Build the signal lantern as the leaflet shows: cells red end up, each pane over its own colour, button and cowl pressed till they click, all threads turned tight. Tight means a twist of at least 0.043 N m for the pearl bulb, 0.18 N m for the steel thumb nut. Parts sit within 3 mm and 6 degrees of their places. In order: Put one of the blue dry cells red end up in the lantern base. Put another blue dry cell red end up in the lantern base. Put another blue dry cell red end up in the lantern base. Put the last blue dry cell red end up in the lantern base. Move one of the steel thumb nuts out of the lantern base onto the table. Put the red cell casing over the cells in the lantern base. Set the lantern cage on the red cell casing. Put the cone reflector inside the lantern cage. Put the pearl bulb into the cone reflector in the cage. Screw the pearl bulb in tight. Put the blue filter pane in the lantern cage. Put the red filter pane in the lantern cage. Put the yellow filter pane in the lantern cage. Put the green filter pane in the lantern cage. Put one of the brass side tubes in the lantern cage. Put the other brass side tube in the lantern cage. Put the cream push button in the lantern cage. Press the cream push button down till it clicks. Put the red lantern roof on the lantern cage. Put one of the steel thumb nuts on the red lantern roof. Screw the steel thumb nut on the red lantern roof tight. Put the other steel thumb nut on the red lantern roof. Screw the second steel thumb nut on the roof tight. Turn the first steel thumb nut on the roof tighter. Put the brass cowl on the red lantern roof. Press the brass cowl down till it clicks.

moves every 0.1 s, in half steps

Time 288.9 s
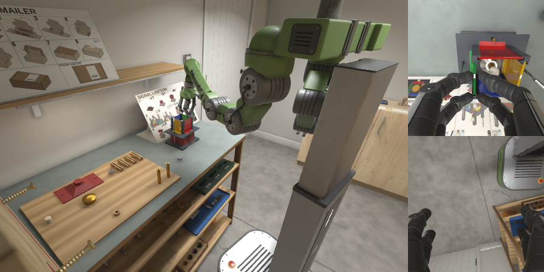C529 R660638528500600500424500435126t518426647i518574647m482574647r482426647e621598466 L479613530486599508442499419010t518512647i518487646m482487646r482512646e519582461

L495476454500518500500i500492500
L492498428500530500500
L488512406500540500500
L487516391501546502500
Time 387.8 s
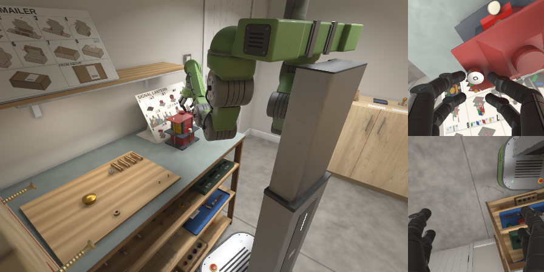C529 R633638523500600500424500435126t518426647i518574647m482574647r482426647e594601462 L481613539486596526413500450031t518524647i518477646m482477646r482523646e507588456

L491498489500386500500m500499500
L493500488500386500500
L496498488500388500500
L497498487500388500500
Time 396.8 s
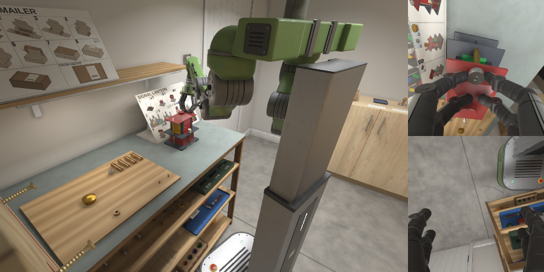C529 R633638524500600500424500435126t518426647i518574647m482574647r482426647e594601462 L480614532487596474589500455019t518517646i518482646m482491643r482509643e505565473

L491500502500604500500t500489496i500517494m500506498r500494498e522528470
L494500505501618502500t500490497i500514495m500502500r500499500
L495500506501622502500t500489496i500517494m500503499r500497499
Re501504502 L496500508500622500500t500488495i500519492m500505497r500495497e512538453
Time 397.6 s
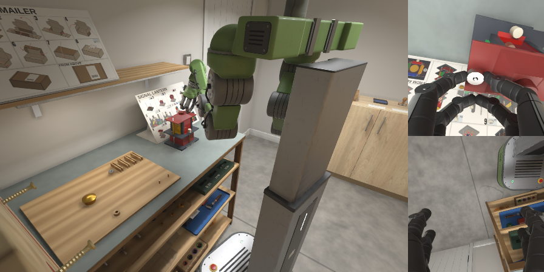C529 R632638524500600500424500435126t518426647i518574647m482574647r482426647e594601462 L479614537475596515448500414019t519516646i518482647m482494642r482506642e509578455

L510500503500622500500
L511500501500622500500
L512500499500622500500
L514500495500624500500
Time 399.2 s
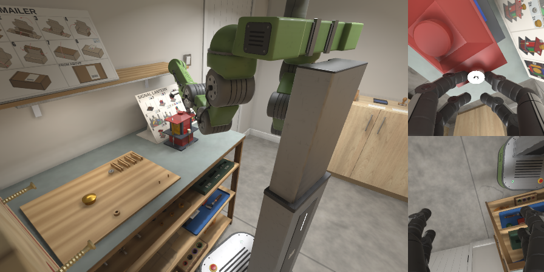C529 R632638523500600500424500434126t518426647i518574647m482574647r482426647e594601462 L486614536528596510467499594021t518518647i518481647m482485646r482515646e497568459

Lt500496499i500506499
Li500507499
Lt500495499
Lt500497499i500506499m500498500r500502500
Lt500503498i500500498m500492500r500508500
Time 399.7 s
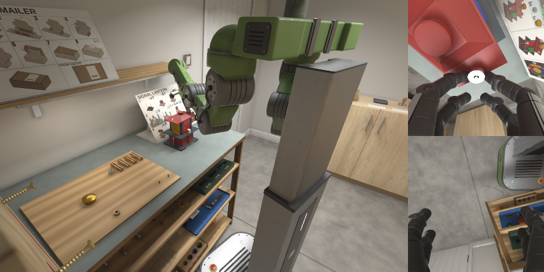C529 R632638523500600500424500434126t518426647i518574647m482574647r482426647e594601462 L486613536528595510467499594021t518518648i518482648m482485646r482515647e497568459

Lt500505498i500498498m500492500r500508500
Lt500505498i500497498
Lt500503500i500497499
L499496498500488500500i500497500
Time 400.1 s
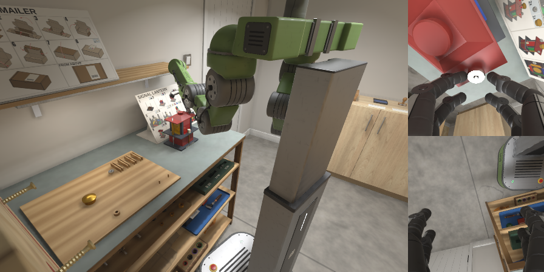C529 R632638523500600500424500435126t518426647i518574647m482574647r482426647e594601462 L486614536528595510467499594028t518523646i518479646m482477646r482523647e497568459

L499494498500472500500t500500501i500497501r500501500
L496494501500442500500
L494496505500412500500
L491498504500392500500
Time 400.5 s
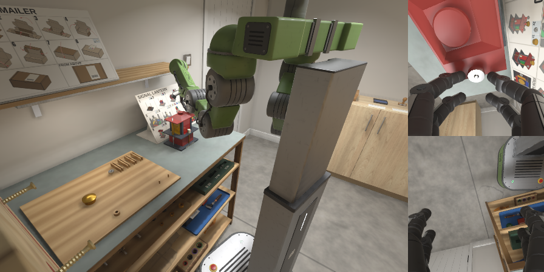C529 R632638523500600500424500435126t518426647i518574647m482574647r482426647e594601462 L485613537522596520434499575031t518523646i518477646m482477646r482523647e498574456

L491498502500386500500
L490500500500386500500
L488500501500386500500
L489500499499386498500
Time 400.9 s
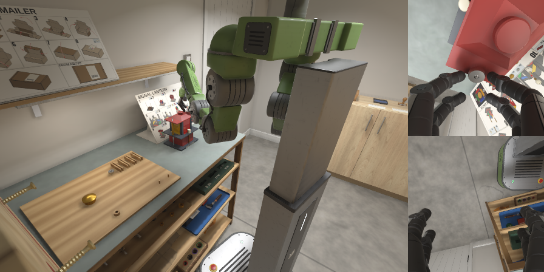C529 R632638523500600500424500435126t518426647i518574647m482574647r482426647e594601462 L482613538500596529400499504031t518523647i518477646m482477646r482524647e503583452

L488500497502386499500
L489502496502400499500
L492504493500424500500
L495504494500454500500
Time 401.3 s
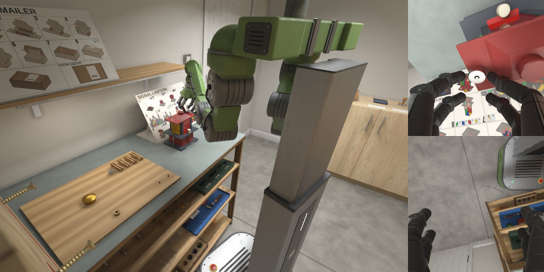C529 R632638523500600500424500435126t518426647i518574647m482574647r482426647e594601462 L479613538482595524421500439031t518523647i518477646m482477646r482524647e507585454

hold
L499498496500496500500
hold
Lt500499500i500501500m500501500r500499500
Lt500495500i500505500m500505500r500495500
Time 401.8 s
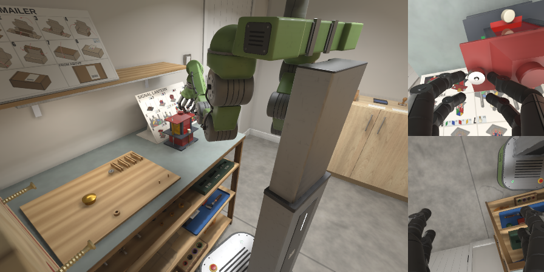C529 R632638523500600500424500435126t518426647i518574647m482574647r482426647e594601462 L479614537480596522426500433031t518523647i518477646m482477646r482524647e508585455

L499498496
L499498496499502498500t500495500i500505500m500505500r500495500
Lt500501500i500505500m500505500r500495500
L500498497500504500500t500496498i500506498m500505498r500495498
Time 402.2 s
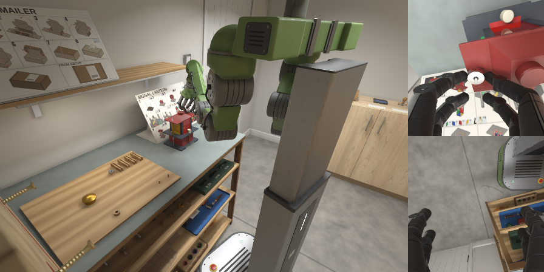C529 R632638523500600500424500435126t518426647i518574647m482574647r482426647e594601462 L479614537481596521425500433024t518520647i518480647m482483646r482518647e507585455

L502500496502508499500t500491497i500513495m500511496r500489496
L502500496502520499500t500485494i500520491m500516492r500483492
L503498498500534500500m500514494e494496492
L504498499500554500500t500486495r500491496
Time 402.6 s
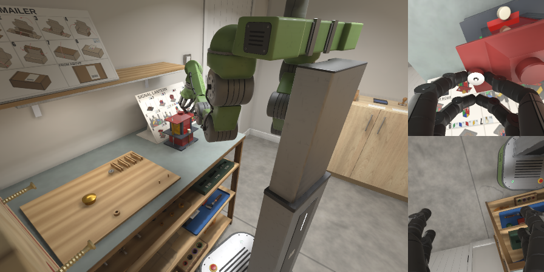C529 R632638523500600500424500435126t518426647i518574647m482574647r482426647e594601462 L479614537484596524417500444020t519518646i518482646m482494642r482506642e507585454

L507498500500574500500t500487496i500518493m500505499r500495499
L509498498500586500500i500518493r500494498
L509498498500590500500t500487495i500519492m500506497
L509498496502590499500i500520493m500507497r500493497
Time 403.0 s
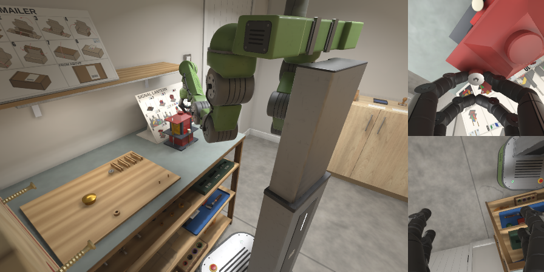C529 R632638523500600500424500435126t518426647i518574647m482574647r482426647e594601462 L481614538499596528400500497019t519517646i518482646m482494642r482506642e503584452

L509498496502590499500i500520492
L508498494500578500500
L506498495500560500500t499487495
L504498495500536500500
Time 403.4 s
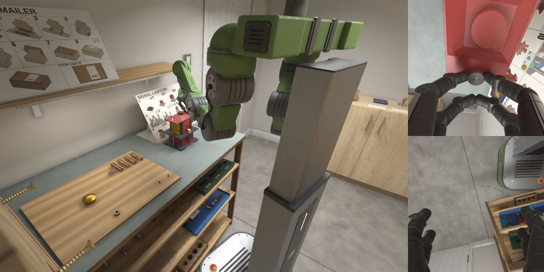C529 R632638523500600500424500435126t518426647i518574647m482574647r482426647e594601462 L483614538515596525413500550019t519517646i518482646m482494642r482506642e500579454

L502498496500516500500
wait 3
Li501519492m500506497r500494497
L502498496
L503496498
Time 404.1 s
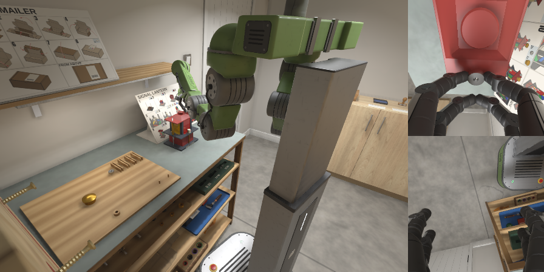C529 R632638523500600500424500435126t518426647i518574647m482574647r482426647e594601462 L483614537516596524417500555019t519517646i518482646m482494642r482506642e500578454

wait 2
Lt500488495i501517493
Lt500495498i500508497m500503499r500497499
L502494496t500501500i500499500m500499500r500501500
hold
L500496497t500501500i500498500m500498500r500502500
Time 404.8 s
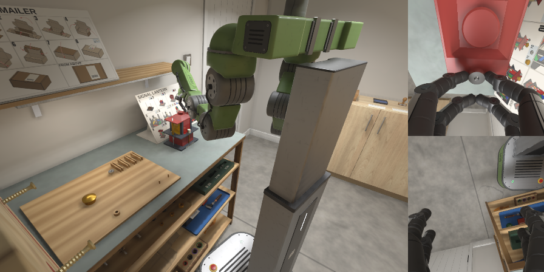C529 R632638523500600500424500435126t518426647i518574647m482574647r482426647e594601462 L484613537516596524417500555023t519520647i518481646m482493643r482507643e500578454

Lt500501500i500498500m500498500r500502500
Lt500503500i500496500m500496500r500504500
Lt499507499i500494500m500487502r500513502
Lt499506500m500486503r500514503
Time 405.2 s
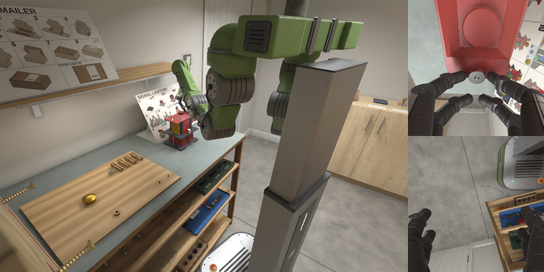C529 R632638523500600500424500435126t518426647i518574647m482574647r482426647e594601462 L484613537516596524417500556032t519525646i518477646m482486643r482515644e500578454

L500498497t500503500m500487503r500512503
L500492497r500507502
L499482496t500499500m500496501r500504501
L492476486500492500500m500498501
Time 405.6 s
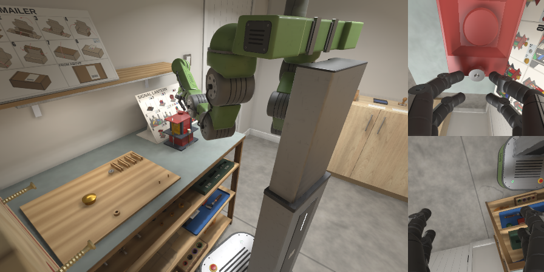C529 R632638523500600500424500435126t518426647i518574647m482574647r482426647e594601462 L483611537516596524417500555036t519526647i518475646m482476646r482524646e500577454

L481472472500482500500
L463472452500466500500
L449472433498450501500
L440482418498440501500
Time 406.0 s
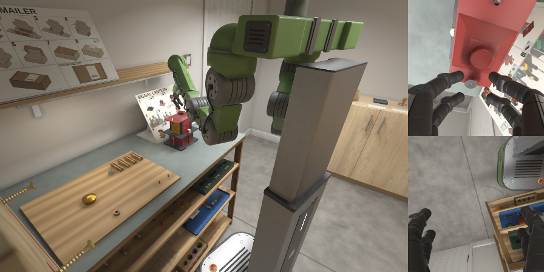C529 R632638523500600500424500435126t518426647i518574647m482574647r482426647e594601462 L475606527508596527405500530035t518526647i518475646m482475647r482525646e499579448

L435492411497434500500
Re500502500 L433506410497432500500e502522440
L433518413497430500500e503528445
L434528414498430501500e503534448
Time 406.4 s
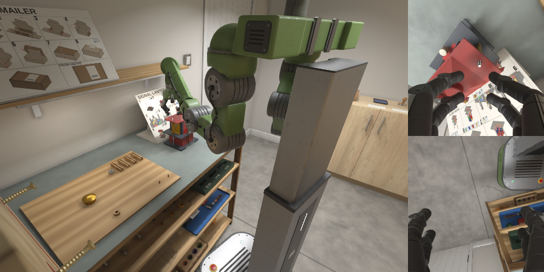C529 R632638523500600500424500435126t518426647i518574647m482574647r482426647e594601462 L461608510495596528402500482035t518526647i518475646m482475647r482525646e499584436

L433532416500430500500e503534452
Re500498500 L432536418500430500500e501534459
L432538418498432501500
L434540420498432501500
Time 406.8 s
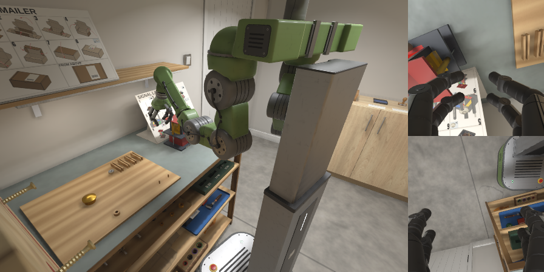C529 R632638523500600500424500435126t518426647i518574647m482574647r482426647e594601462 L447615493483596522421500438035t518526647i518475646m482475647r482525646e499592427

L432538421500432500500
L432540421500432500500
L432538421498432501500
L433538423498432501500
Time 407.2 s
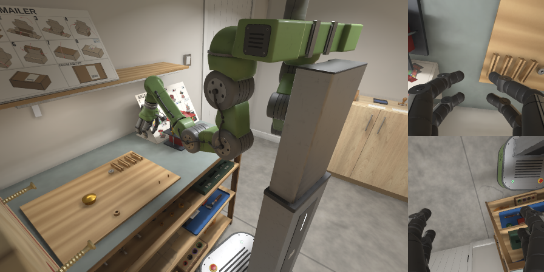C529 R632638523500600500424500435126t518426647i518574647m482574647r482426647e594601462 L432623477475596512460501408035t518526647i518475646m482475647r482525646e498598422

L432538424498432501500
L433540423498434501500
L433540423500434503500
L433540423500432503500
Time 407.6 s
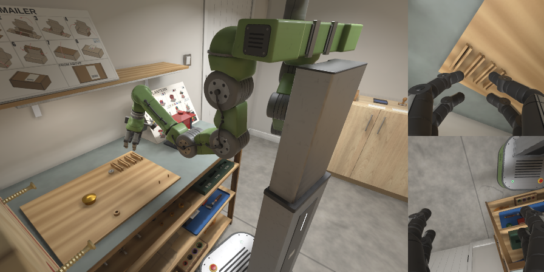C529 R632638523500600500424500435126t518426647i518574647m482574647r482426647e594601462 L418632461472596499507500400035t518526647i518475646m482475647r482525646e493602420

L433538423498432501500
L430538422498434501500
L432538424500436503500e458494494
L439536431500440503500e458492494
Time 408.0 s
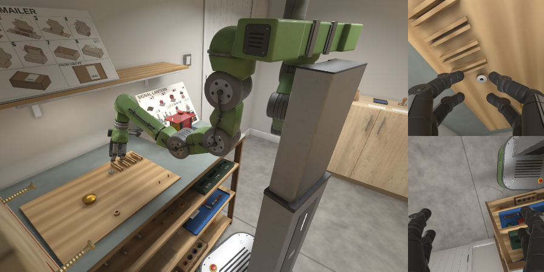C529 R632638523500600500424500435126t518426647i518574647m482574647r482426647e594601462 L403640445475596485551500414035t518526647i518475646m482475647r482525646e485602419

L449530441500448500500
L466528458500464500500
L479522476500480503500
L494516489500492503500
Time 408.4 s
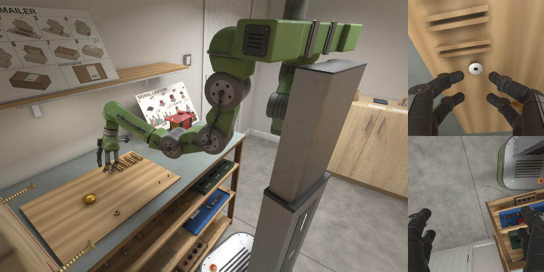C529 R632638523500600500424500435126t518426647i518574647m482574647r482426647e594601462 L396646437479596480570500428035t518526647i518475646m482475647r482525646e478602419

hold
hold
L503498500500500500500
hold
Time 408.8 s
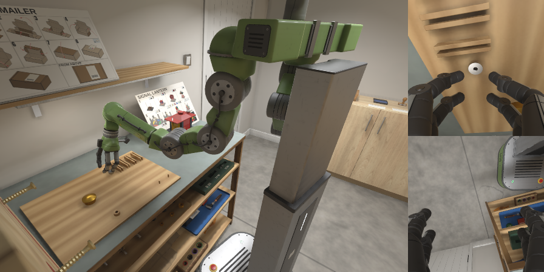C529 R632638523500600500424500435126t518426647i518574647m482574647r482426647e594601462 L397646437479596479570500429035t518526647i518475646m482475647r482525646e478602419

L500500500
L500512500
L499526498
L502530499
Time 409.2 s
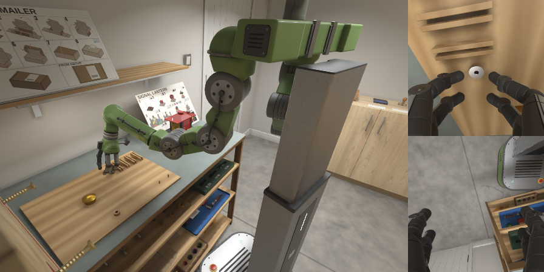C529 R632638523500600500424500435126t518426647i518574647m482574647r482426647e594601462 L396650437479596479570500429035t518526647i518475646m482475647r482525646e478603419

L502524499
L502514499
hold
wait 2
Lt500495500i500504500m500505500r500496500
